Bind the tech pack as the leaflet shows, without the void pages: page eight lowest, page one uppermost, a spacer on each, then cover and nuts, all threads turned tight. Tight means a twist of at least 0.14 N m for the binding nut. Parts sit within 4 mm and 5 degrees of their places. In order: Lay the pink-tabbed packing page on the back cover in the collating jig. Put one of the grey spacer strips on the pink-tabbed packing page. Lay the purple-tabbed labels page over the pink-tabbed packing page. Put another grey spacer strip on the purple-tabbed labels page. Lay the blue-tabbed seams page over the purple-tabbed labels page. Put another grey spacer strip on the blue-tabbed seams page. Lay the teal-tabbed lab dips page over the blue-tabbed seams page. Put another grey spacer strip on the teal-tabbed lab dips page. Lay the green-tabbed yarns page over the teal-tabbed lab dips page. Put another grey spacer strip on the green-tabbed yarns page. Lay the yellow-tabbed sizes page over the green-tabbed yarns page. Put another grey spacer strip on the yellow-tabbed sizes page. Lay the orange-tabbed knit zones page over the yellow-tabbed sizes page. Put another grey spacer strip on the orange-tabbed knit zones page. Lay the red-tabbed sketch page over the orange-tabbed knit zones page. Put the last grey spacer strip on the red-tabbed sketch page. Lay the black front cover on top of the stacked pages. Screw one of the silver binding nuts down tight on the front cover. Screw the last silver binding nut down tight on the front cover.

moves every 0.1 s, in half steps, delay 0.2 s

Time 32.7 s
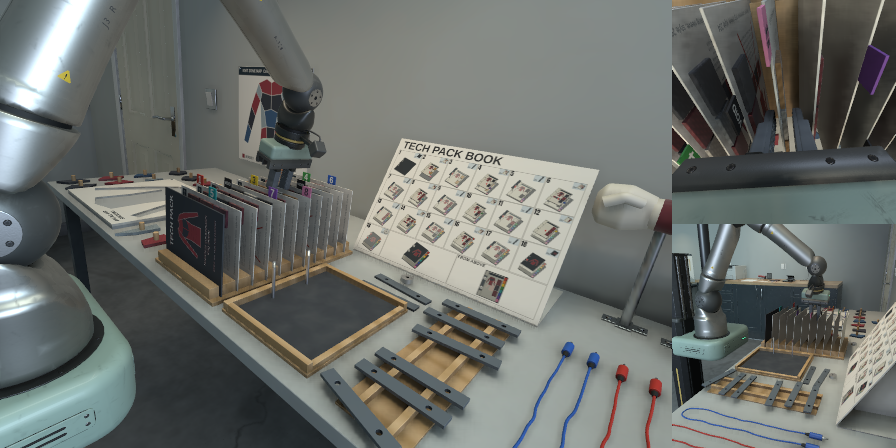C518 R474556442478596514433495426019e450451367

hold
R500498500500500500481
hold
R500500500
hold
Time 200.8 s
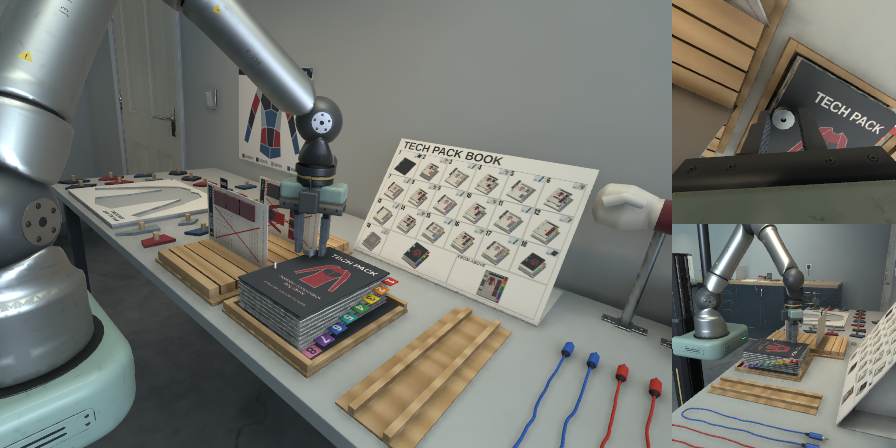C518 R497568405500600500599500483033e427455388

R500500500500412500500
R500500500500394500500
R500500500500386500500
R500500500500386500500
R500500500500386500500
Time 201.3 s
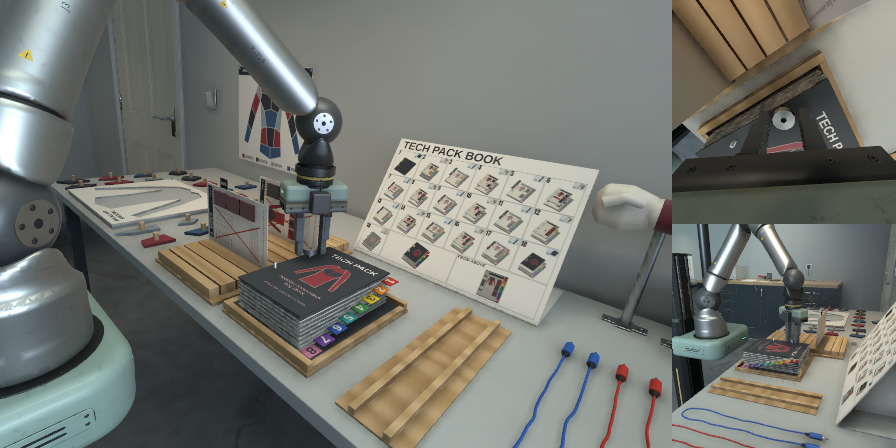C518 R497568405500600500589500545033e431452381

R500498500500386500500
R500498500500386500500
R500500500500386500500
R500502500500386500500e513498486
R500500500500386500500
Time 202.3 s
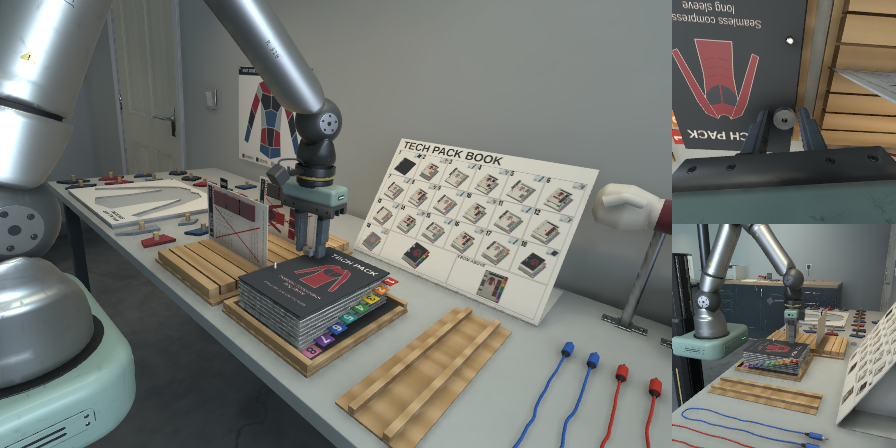C518 R497568404500600500411500546033e441448368

R500500500500386500500
R500500500500386500500
R500500500500386500500
R500500500500386500500
R500500500500386500500e507500491
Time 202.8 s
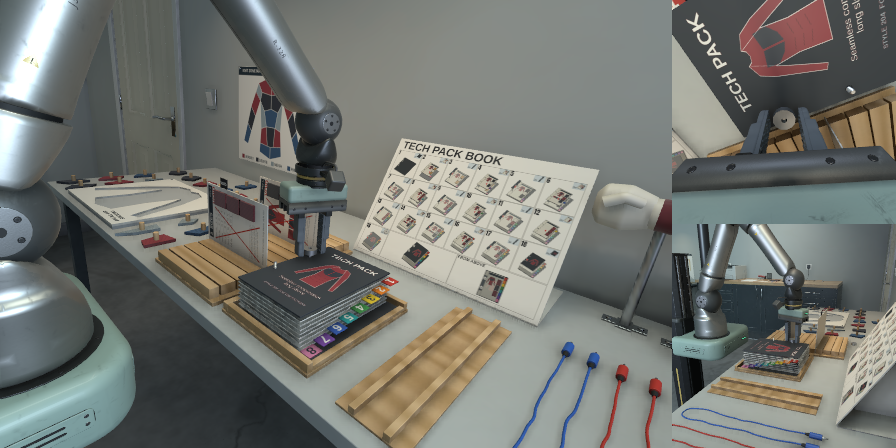C518 R497568405500600500418500442033e445448364

R500500500500386500500
R498500501500392500500
R500500500500418500500
R500500500500450500467
R500500500500478500500
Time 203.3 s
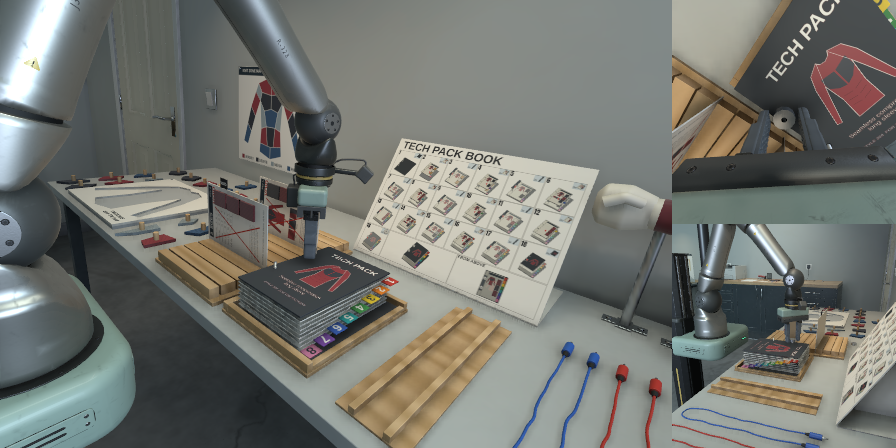C518 R497568405500600500512500401033e447448361

R500500500500494500500
hold
hold
hold
R500500500500528500500
R500500500500558500500
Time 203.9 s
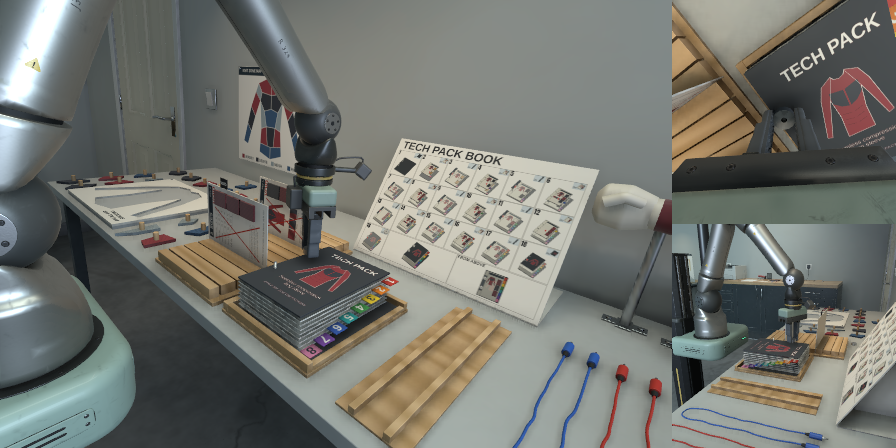C518 R497568405500600500535500406024e448448360

R500500500500584500500
R500500500500604500500
R500500500500612500500
R500500500500614500500
R500500500500614500500
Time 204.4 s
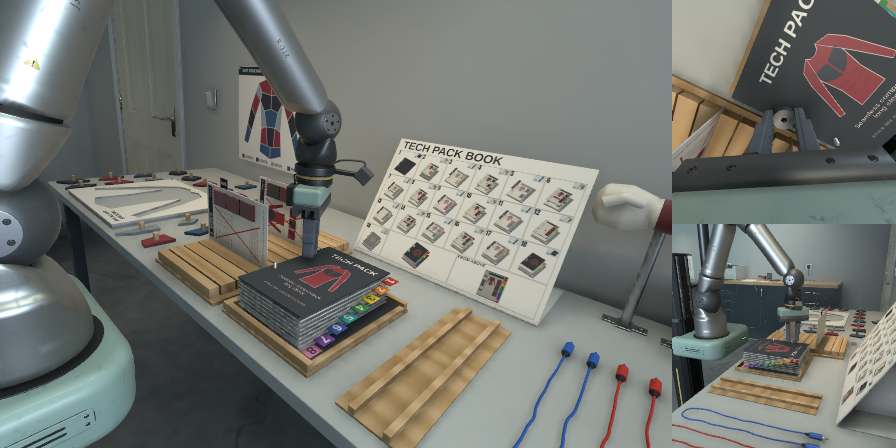C518 R497568405500600500475500403024e446448362

R500500500500614500500e486500517
R500500500500614500500
R500500500500612500500
R500500500502612499500
R500500500500614500500
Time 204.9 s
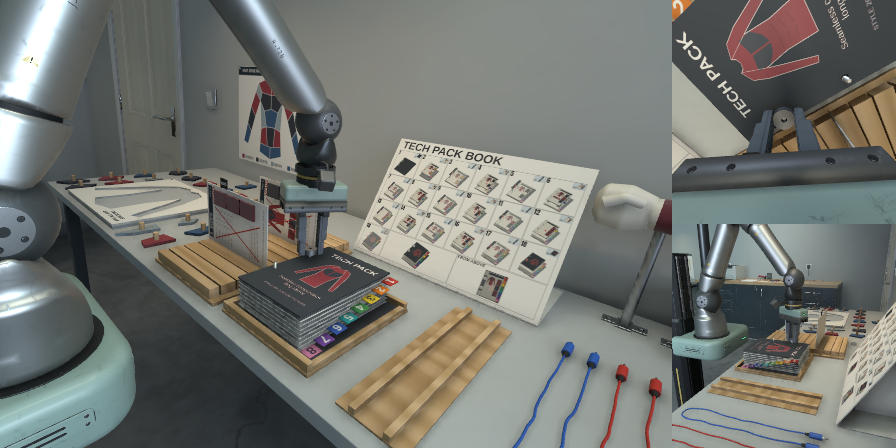C518 R497568405500600499403500477024e443448366

R500500500500614500500
R500500500500614500500
R500500500500614500500e482504523
R500500500500614500500
R500500500500614500500
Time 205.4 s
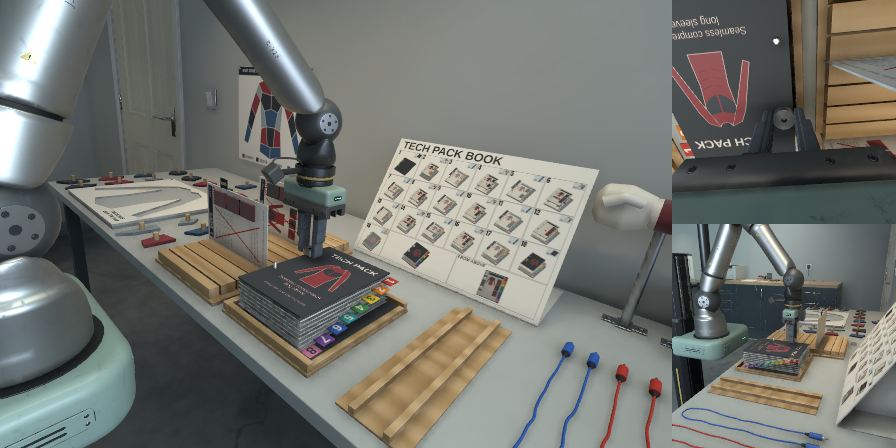C518 R497568405500600500434500575024e440449370

R500500500500614500500
R500500500500614500500
R500502500500614500500
R500502500500612500500
R500502500500612500500e476512534
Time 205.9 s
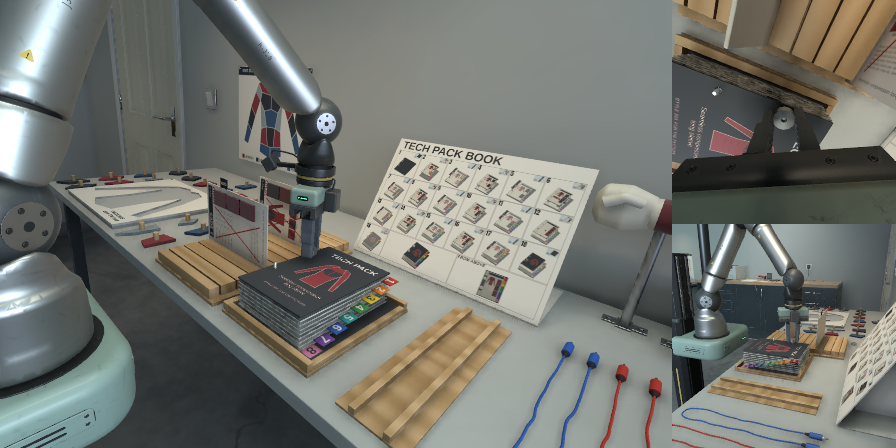C518 R497568405500600500537500593023e435450376

R500502500500614500500
R500502500500610500500
R500502500500588500500
R500500500500562500510
R500500500500534500500
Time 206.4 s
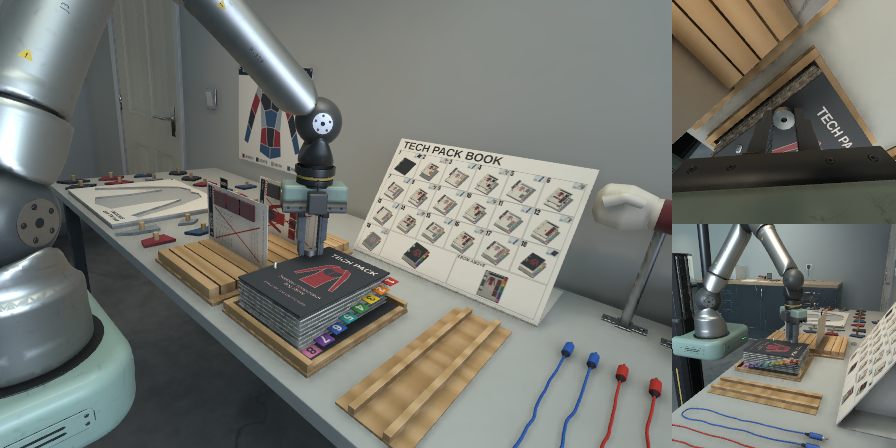C518 R497568405500600500599500513023e429453384

hold
hold
R502500499500494500500
R500500500500468500500
R500500500500438500500
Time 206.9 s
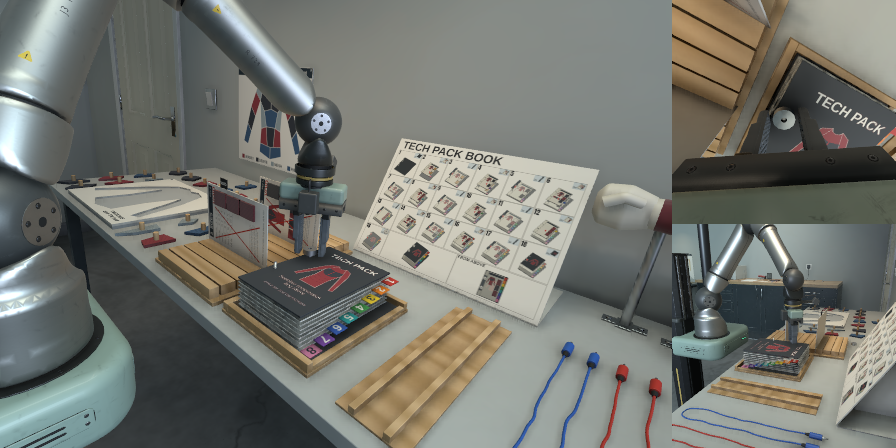C518 R497568405500600500599500483033e427455387

R499500498500412500500
R500500500500394500500
R500500500500386500500
R500500500500386500500
R500500500500386500500
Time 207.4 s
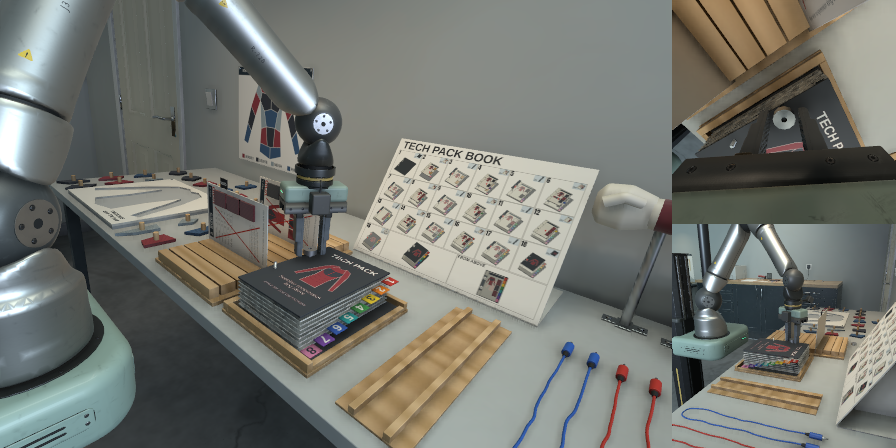C518 R497569404500600500589500545033e432452381

R500500500500386500500
R500500500500386500500
R500500500500386500500e513496484
R500500500500386500500
R500500500500384500500
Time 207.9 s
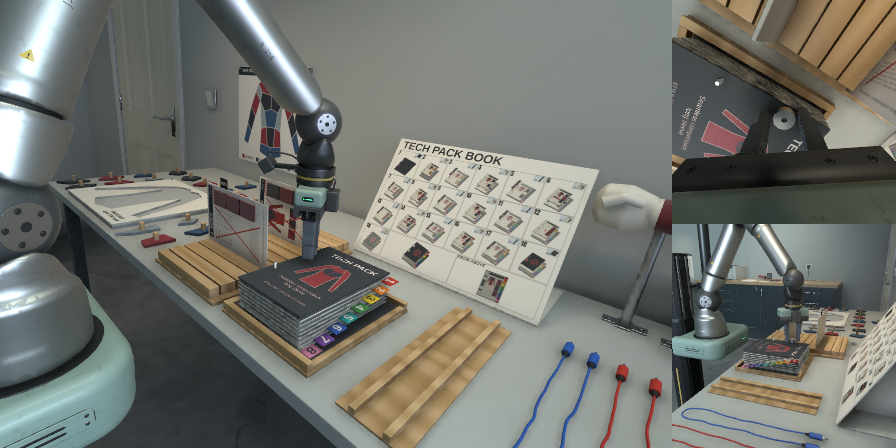C518 R497569404500600500501500600033e437449373

R502500499500386500500
R500500500500386500500
R500500500500386500500
R500500500500386500500
R500500500500386500500
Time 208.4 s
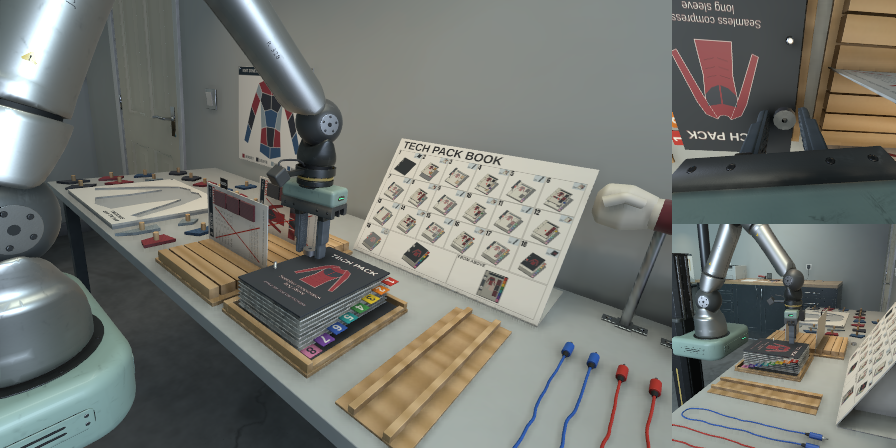C518 R497569405500600500411500546033e441449369

R500498500500386500500
R500500500500386500500
R500500500500386500500e507500491
R500500500500386500500
R498500501500384500500
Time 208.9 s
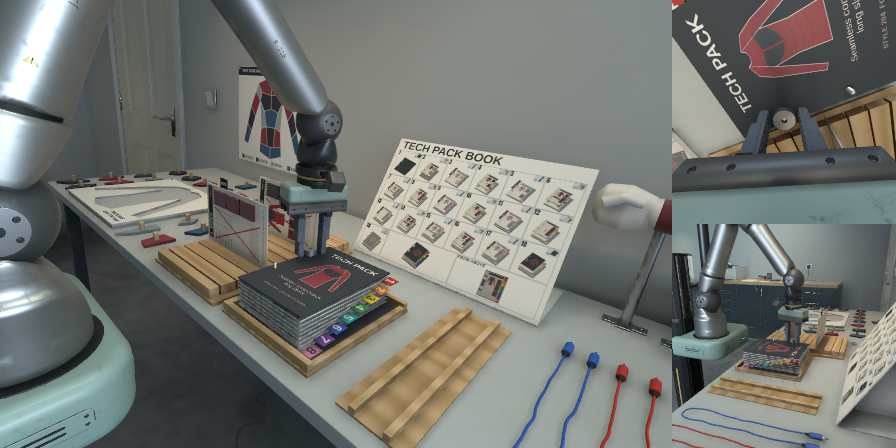C518 R497569404500600500418500443033e445448364

R500500500500386500500
R500500500500392500500
R500500500502418499500
R500500500502450499467
R500500500500476500500
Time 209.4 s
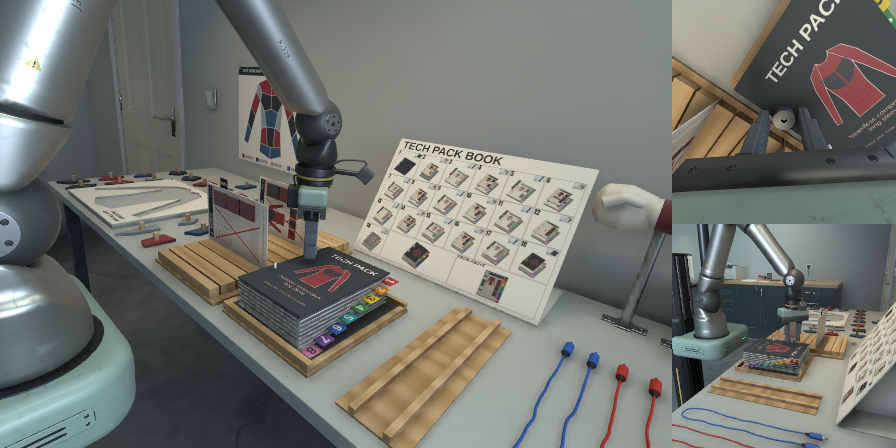C518 R497568405500600499512499401033e448448361

hold
hold
hold
hold
R500500500500528500500
R500500500500558500500
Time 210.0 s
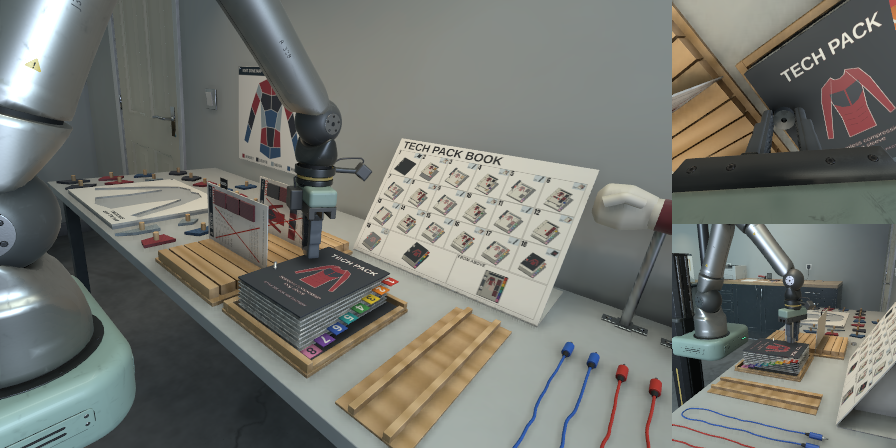C518 R497568405500600500535500406025e448448360

R500500500500584500500
R500500500500604500500
R500500500500612500500
R500500500500614500500
R500500500500614500500e486502519
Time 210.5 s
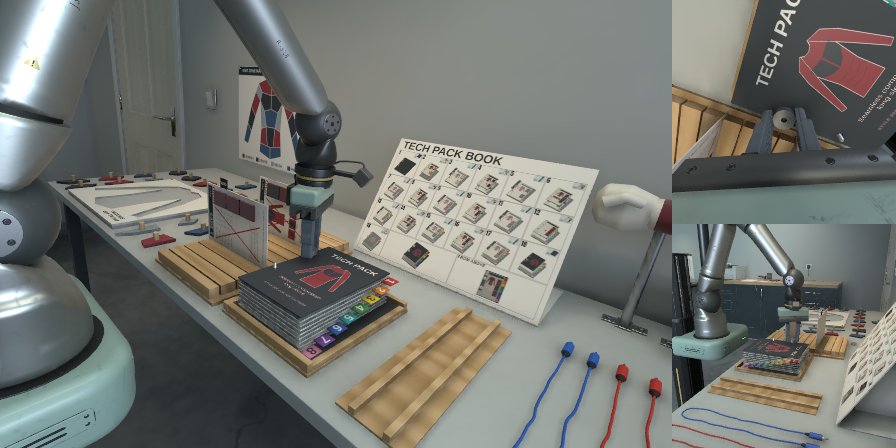C518 R497568404500600500465500406025e447448362

R500500500500614500500
R500500500500614500500
R500502500500614500500
R500502500500614500500
R500502500500614500500
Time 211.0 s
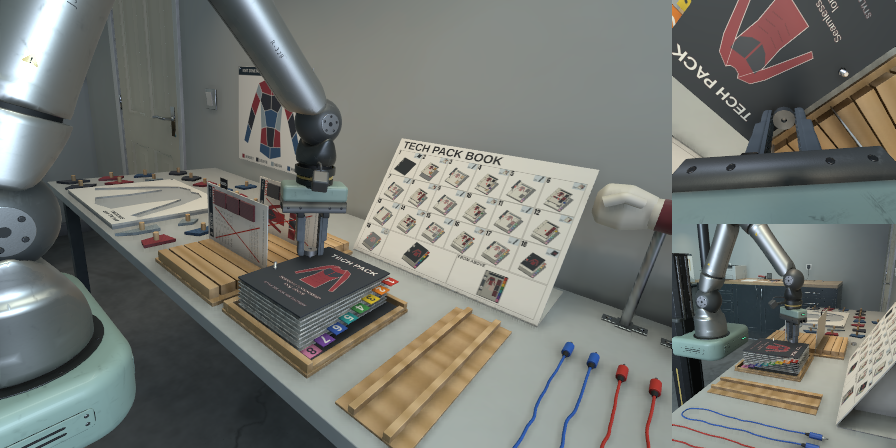C518 R497569404500600500401500488025e443448366

R500502500500614500500
R500502500500612500500
R500502500500614500500e483504522
R500502500500614500500
R500502500500614500500
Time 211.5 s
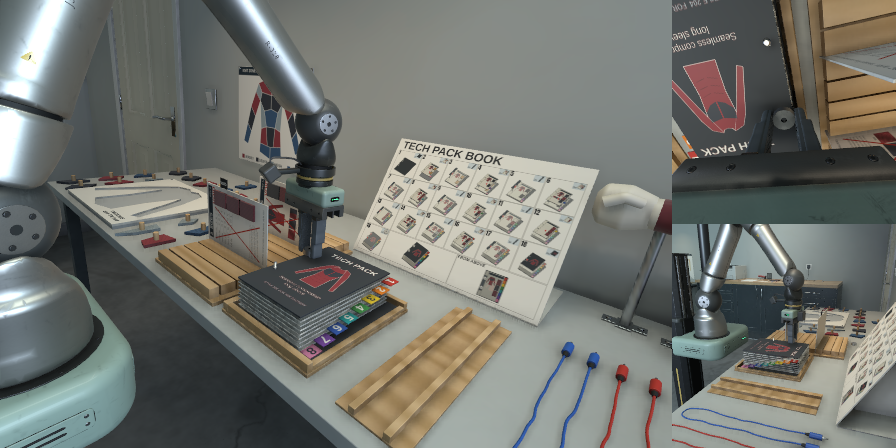C518 R497569405500600500443500582025e440449370

R500502500500614500500
R500502500500614500500
R500502500500614500500e480508528
R500502500500614500500
R500502500500612500500
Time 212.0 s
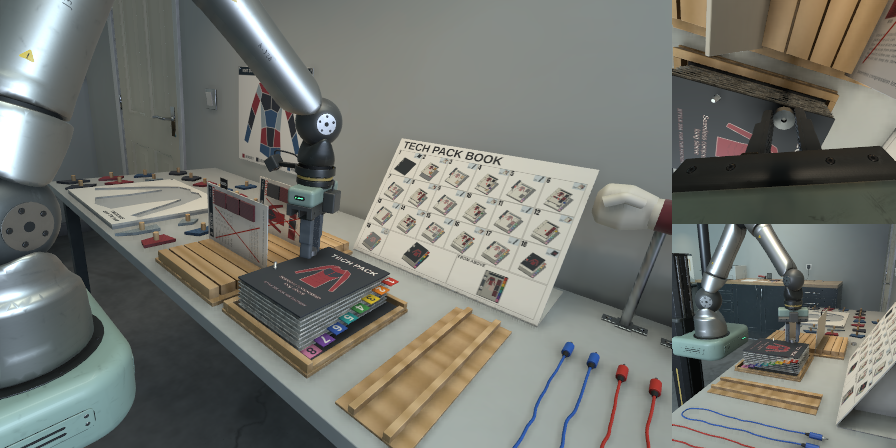C518 R497569405500600500546500589025e436450376

R500502500500614500500
R500502500499610498500
R500502500499588498500
R500502500500562500510e483514527
R500502500500534500508
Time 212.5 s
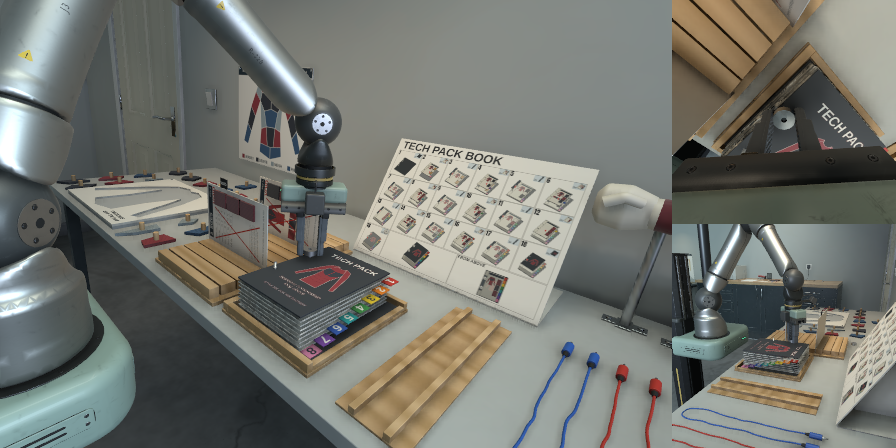C518 R497569405500600500600500505025e430453384

hold
hold
R502500499500494500500
R500500500500468500500
R500500500500438500500
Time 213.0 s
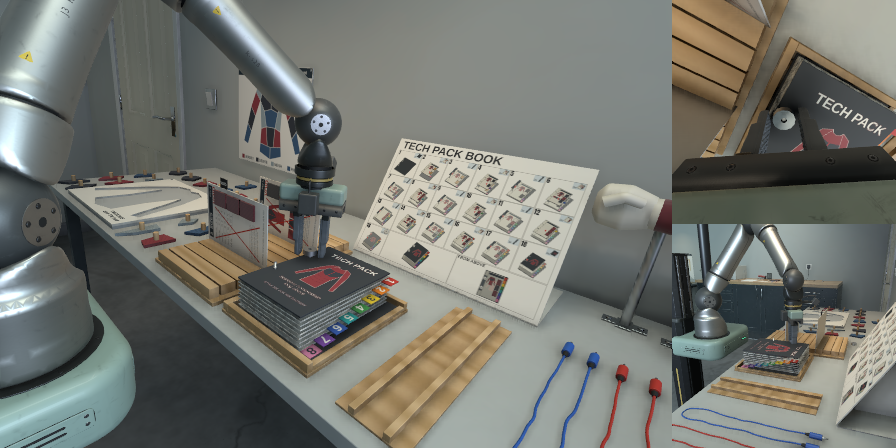C518 R497569405500600500599500483033e427455388

R500500500500412500500
R500500500500394500500
R500498500500388500500
R500498500500386500500
R500500500500384500500
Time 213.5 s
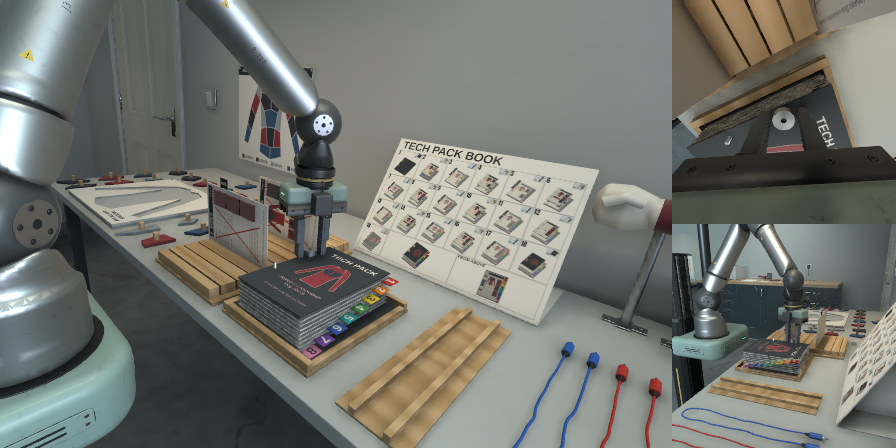C518 R497569405500600500584500555033e432452382

R500500500500384500500
R500500500500386500500
R500500500500386500500
R500500500500386500500
R500500500500386500500e512498486
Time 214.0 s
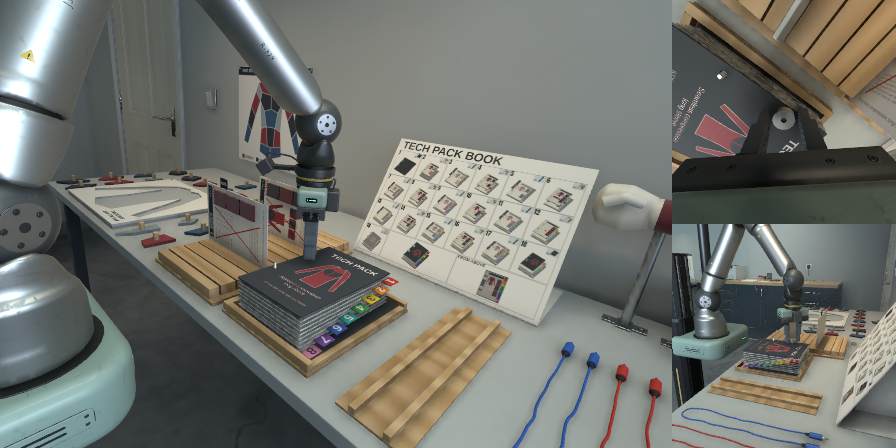C518 R497569405500600500489500599033e437450373

R500500500500386500500
R500500500500386500500
R501500497500386500500
R500500500500386500500
R500500500500386500500
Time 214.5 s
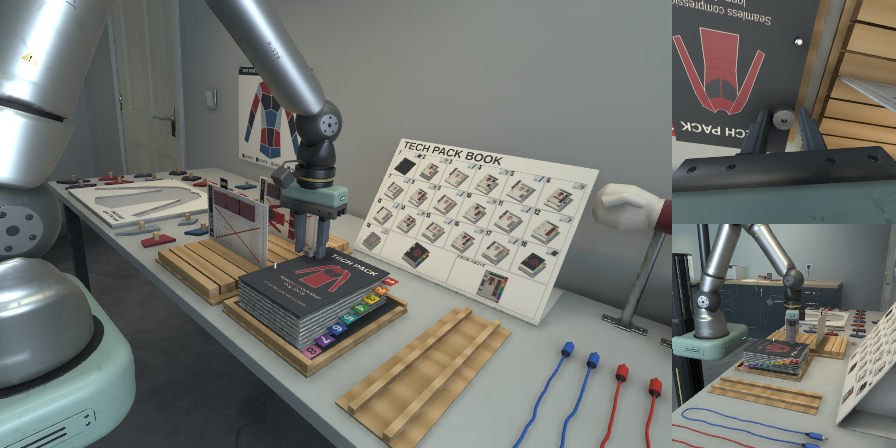C518 R497569404500600500407500537033e441449369

R500500500499386498500
R500500500499384498500
R500500500500386500500
R500500500500386500500
R500500500500386500500
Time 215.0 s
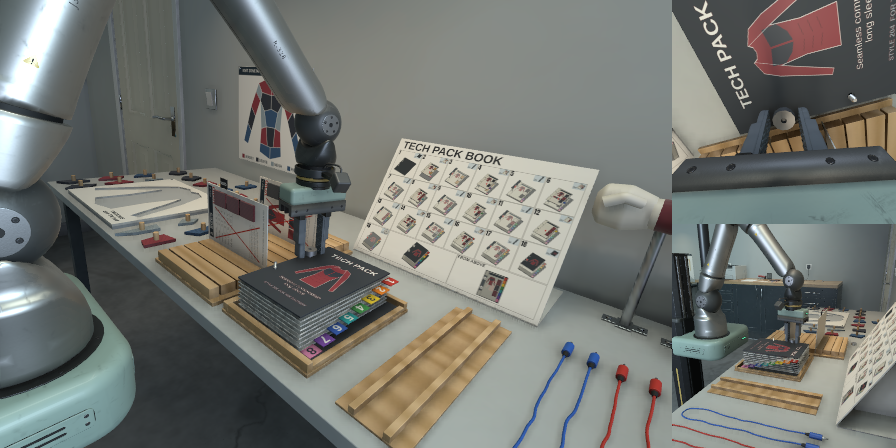C518 R497569404500600500425500434033e445448364

R500500500500386500500e508500492
R500500500500390500500
R500500500500418500500
R500500500500452500467
R500500500500478500500
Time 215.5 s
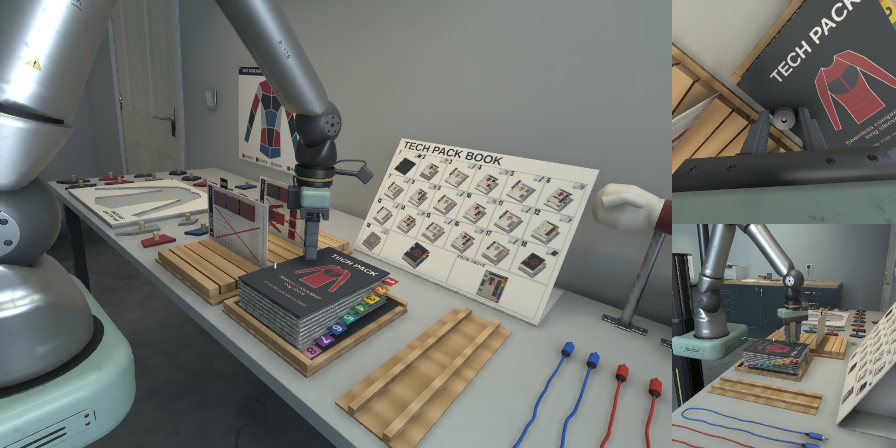C518 R497569404500600500520500402033e448448361

R500500500
hold
R500500500500500500500
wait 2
R500500500500528500500
R500500500500558500500
R500500500500584500500
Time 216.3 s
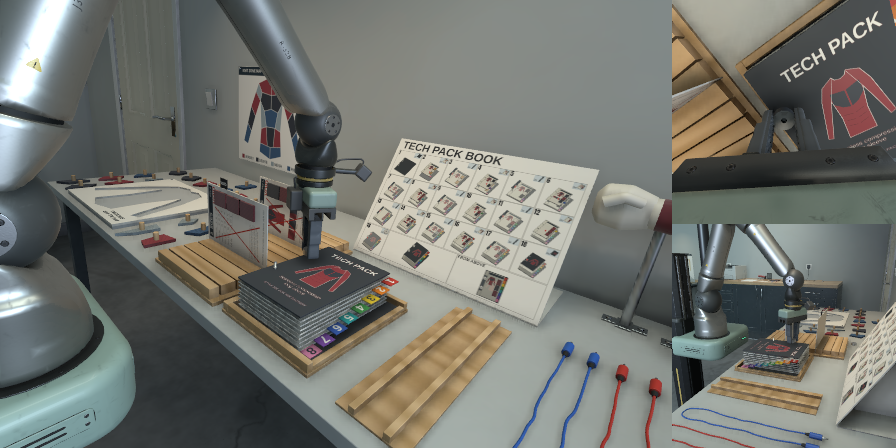C518 R497569405500600500534500406023e448448360

R500500500500606500500
R500500500500614500500
R500500500500616500500
R500500500500618500500
R500500500500618500500
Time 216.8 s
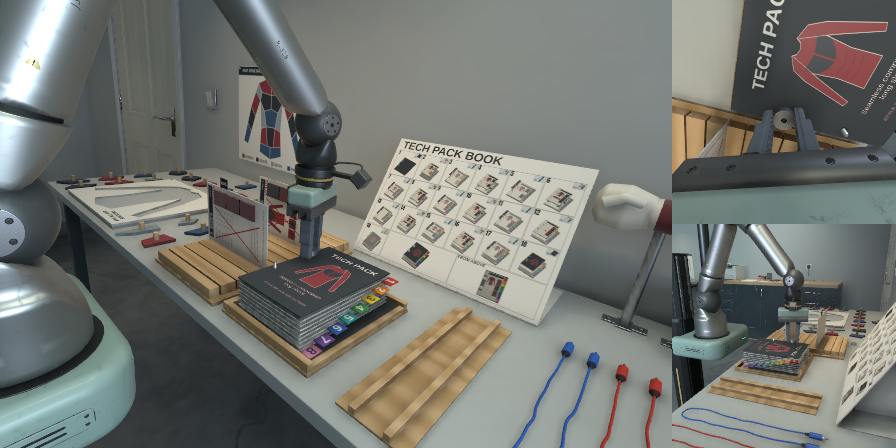C518 R497569404500600500454500411023e446448363

R500500500500616500500
R500500500500616500500
R500500500500616500500e485502520
R500500500500616500500
R500500500500616500500
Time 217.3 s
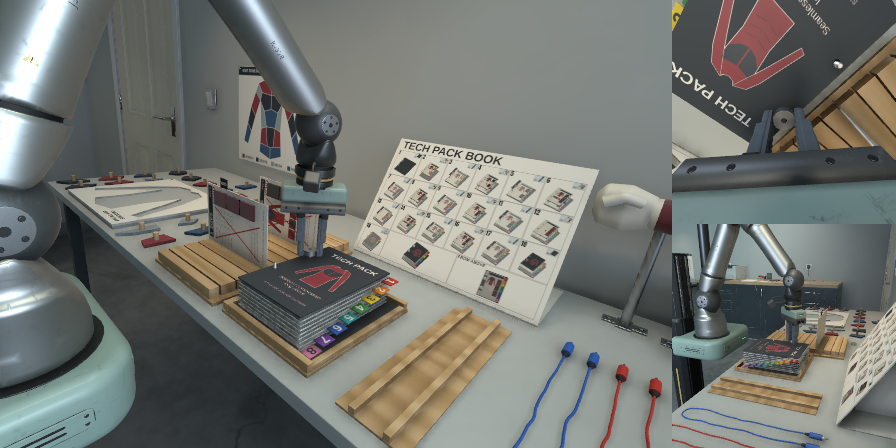C518 R497569404500600500400500503023e443448367

R500500500500616500500
R500500500500616500500
R500500500500616500500
R500500500500616500500
R500500500500616500500e479508527
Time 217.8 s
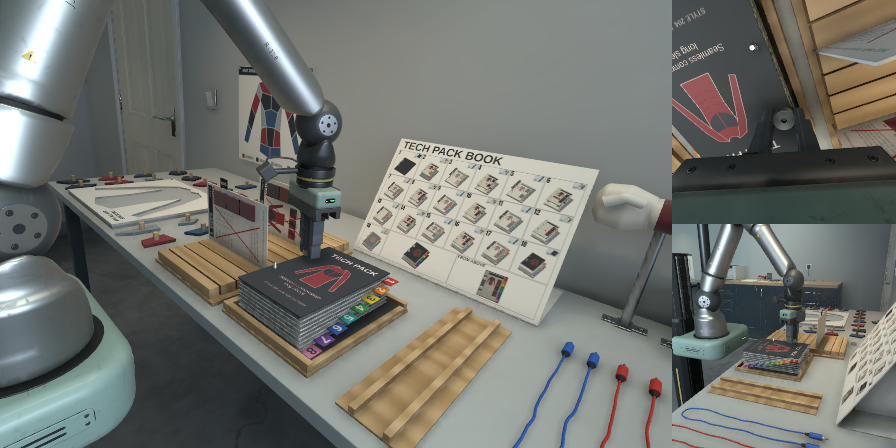C518 R497569404500600500458500591023e439449372

R502500499500618500500
R502500499500616500500
R502500499500606500500
R500500500500592500500
R502500499499576498500
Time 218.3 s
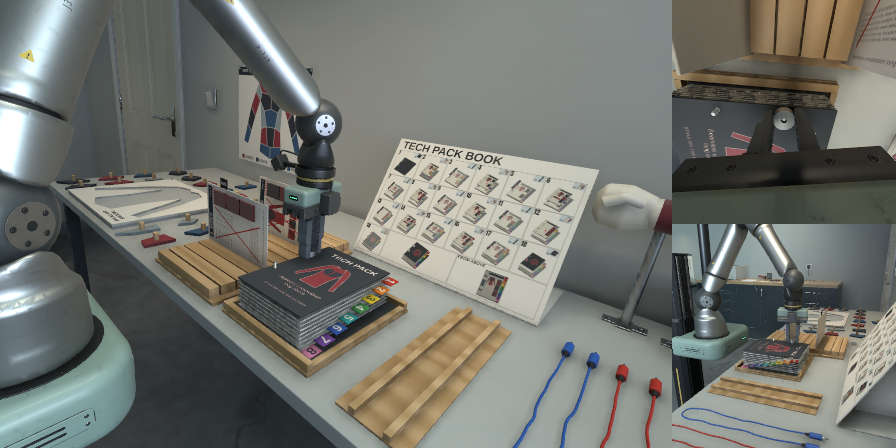C518 R497569405500600500563500578023e434451378

R502500499500562500500
R500500500500548500500
R500500500500536500500
R500500500500526500500
R500500500500518500500
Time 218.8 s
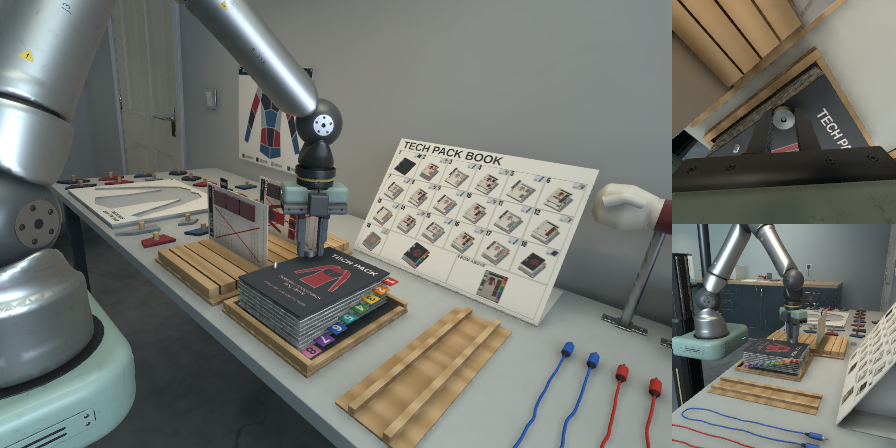C518 R497569405500600500597500522025e431453383

R500500500
R500500500500504500500
hold
hold
R500500500500502500515
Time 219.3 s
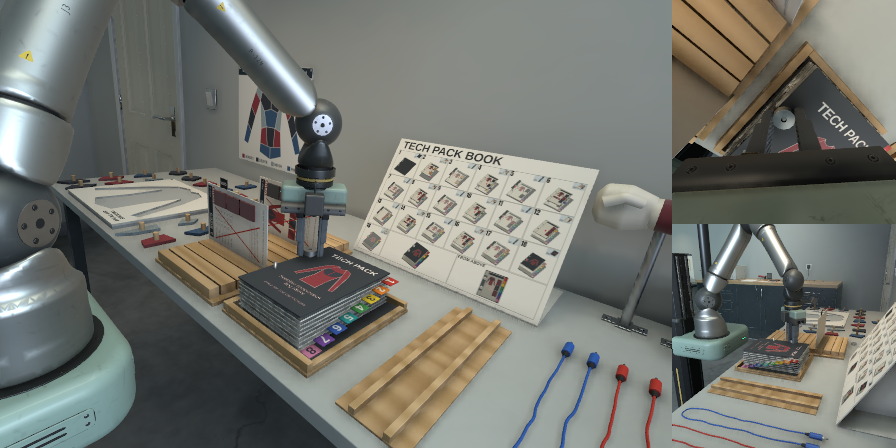C518 R497569405500600500600500509025e430454384

hold
hold
hold
hold
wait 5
R500484500
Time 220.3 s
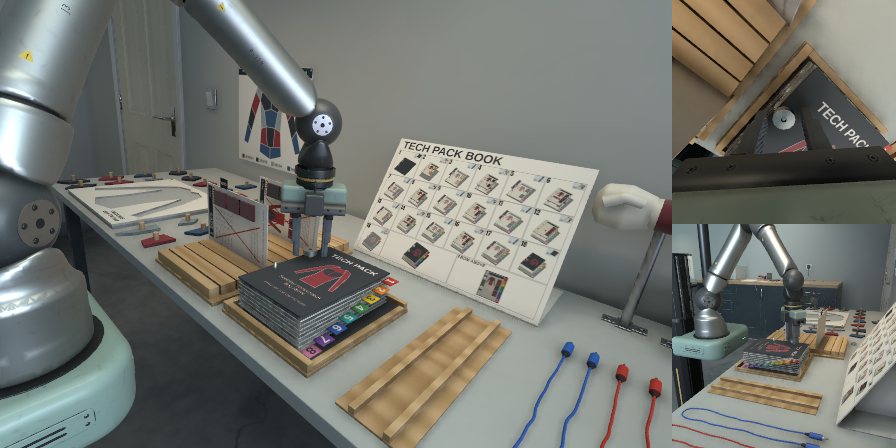C518 R497569405500600500600500508040e430454384

R500464500
R499444498
R501434502500496500500e477482466
R499436509498482501500e483484470
R499444518498466501500e493486473
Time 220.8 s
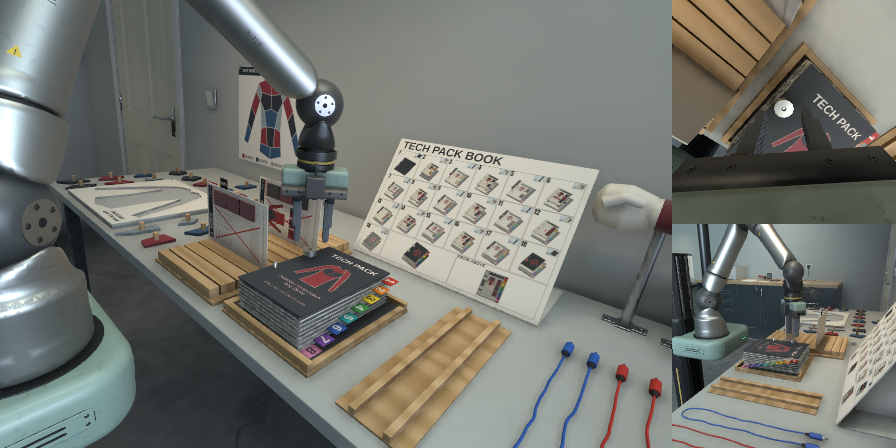C518 R497560404500600501600500508040e427451380

R500450526498450501500
R501456532498438501500
R501462539498430501500
R500466541498424501500
R499472544498418501500
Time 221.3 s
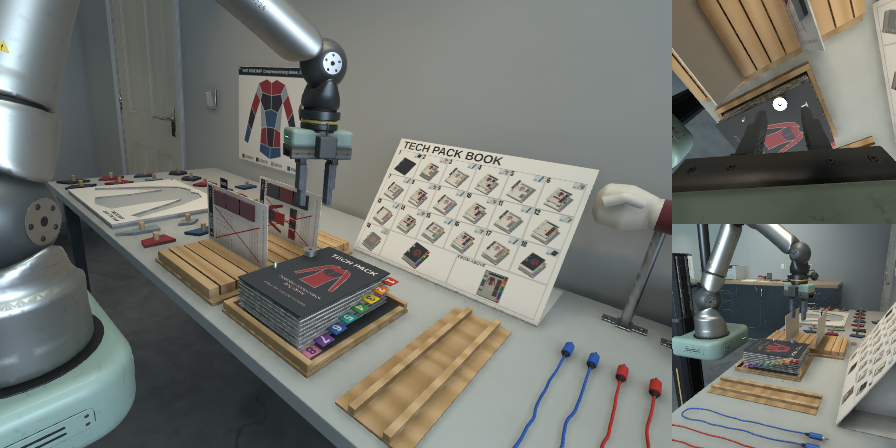C518 R497545411500600499587501550040e425448373

R501478548496416502500
R502484551496412502500
R501490554498410501500
R501496554498410501500
R500502556496410502500
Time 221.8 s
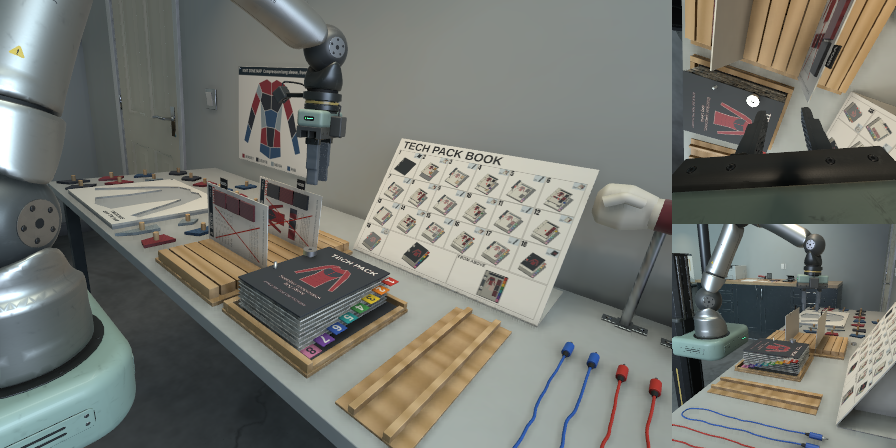C518 R498539424501600496524503597040e429449375

R500508556496408502500e512518534
R500510555496408502500
R498516555498410501500
R498524555499410503500
R498528555499410503500
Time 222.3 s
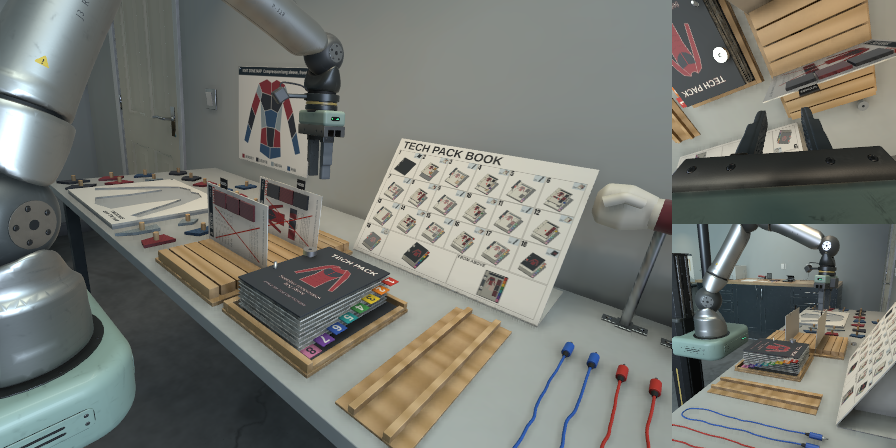C518 R497540439503600495441506581040e433453383

R498532555498410501500
R495536554498408501500
R494538553499408503500
R493540551499410503500
R493542551499410503500
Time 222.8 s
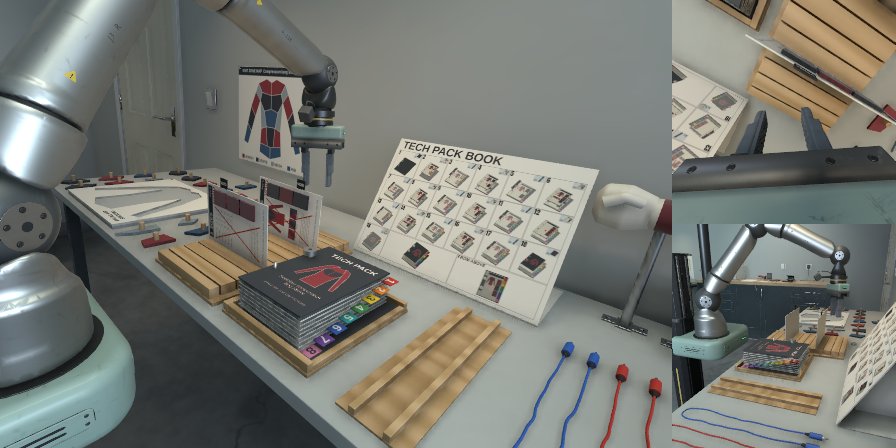C518 R496549455505600496400505506040e439459390

R493544551499410503500e523532529
R493544549499410503500
R492544547499408503500
R494544546501410502500
R493544544501412502500
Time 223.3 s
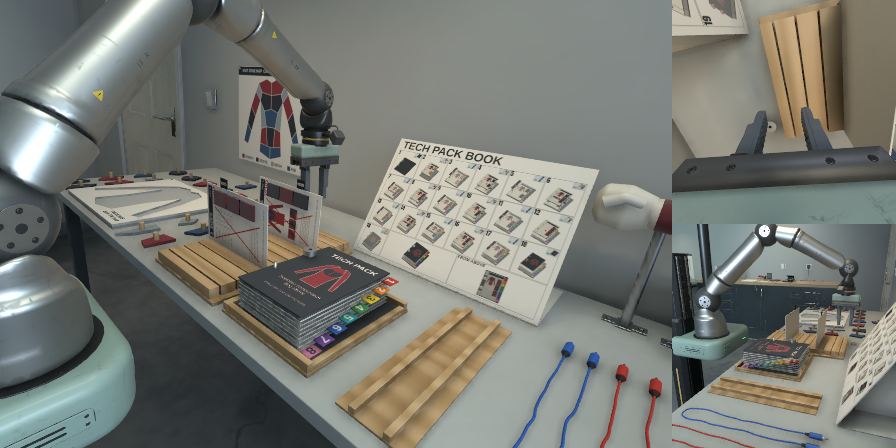C518 R494561469504600499431502428040e446467398

R491542541499414503500
R491540539499416503500
R492538536499422503500
R492536532501428502500
R494532527501436502500
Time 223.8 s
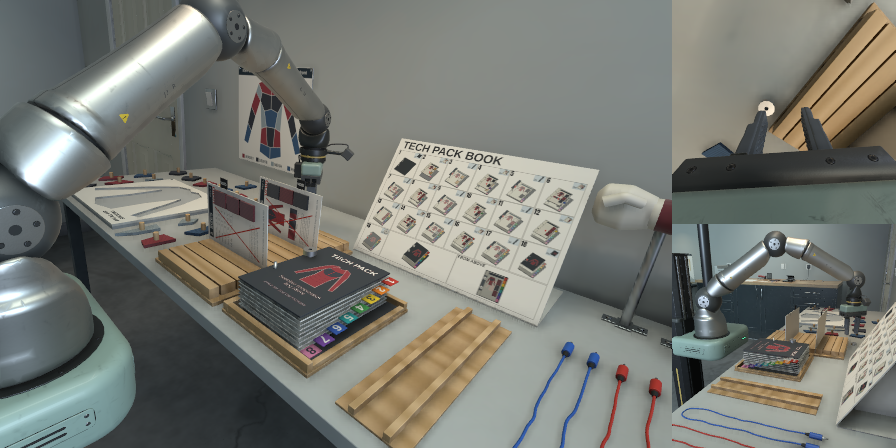C518 R492572480502600500506500400040e455478404

R493526520501448502500
R496522515500460500500e504522514
R498512510500476500500
hold
R502500499
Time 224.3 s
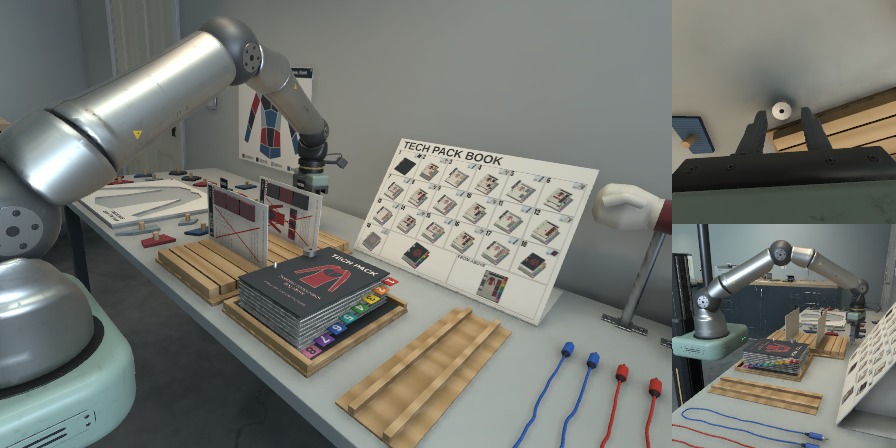C518 R491580486500600500554500416040e460486408

hold
R500502500
R499516498
R499532498
R501530497
R502516499
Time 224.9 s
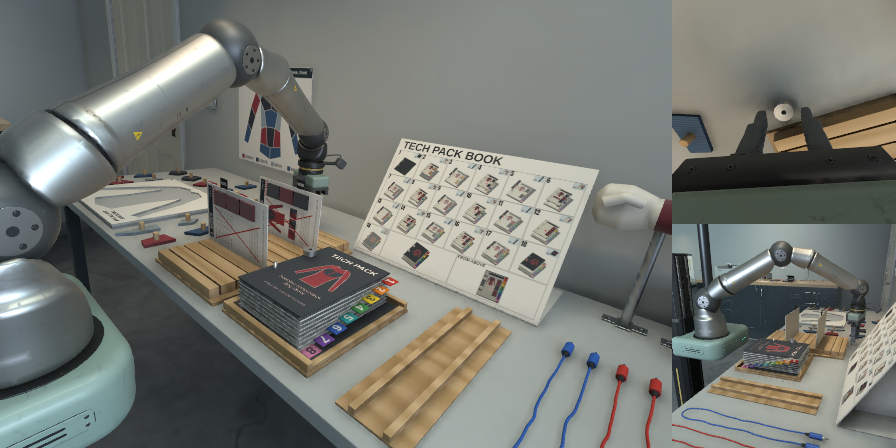C518 R491581486500600500555500416040e460488409

R500506500
hold
R500502500500500500460
hold
R500500500
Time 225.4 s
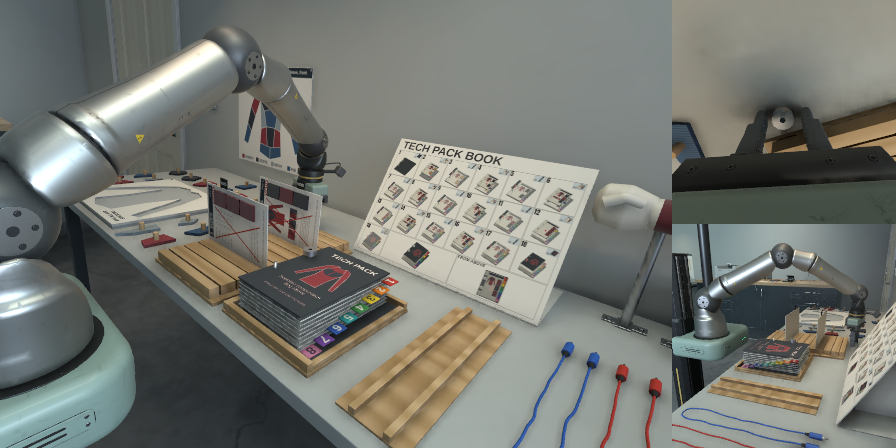C518 R491586486500600500555500416040e460489409

hold
hold
hold
R500484500
R501466497
R504444485500502500500
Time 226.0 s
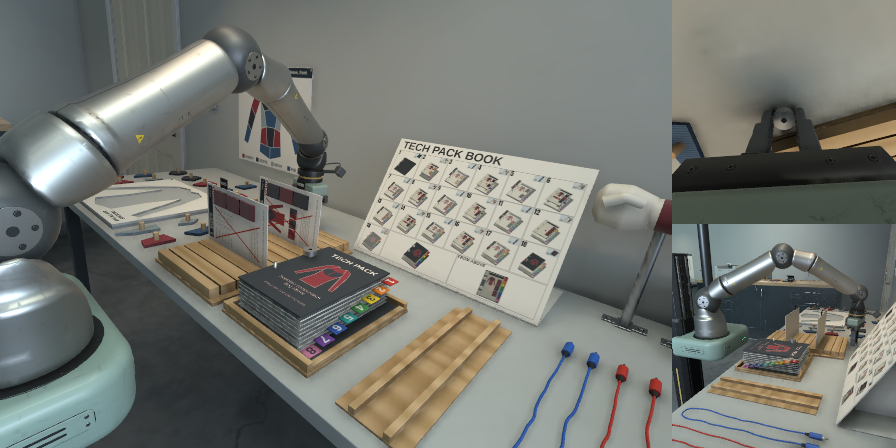C518 R491586486500600500555500416025e460489409

R507428471
R507414456500504500500
R508406442500504500500
R506402428500504500500
R504404418498506501500
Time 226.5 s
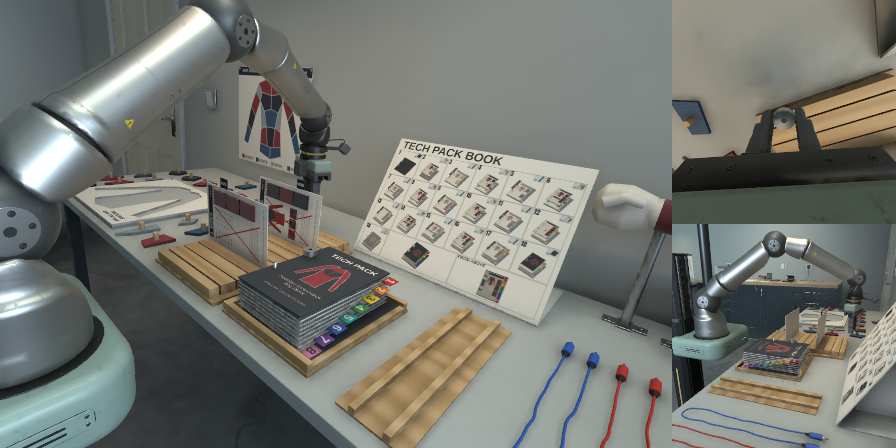C518 R492567478501600501553500415025e459478402

R502412408498508501500
R500422400499508503500
R495436393501508502500
R491454388500508500500
R487480384498508501500
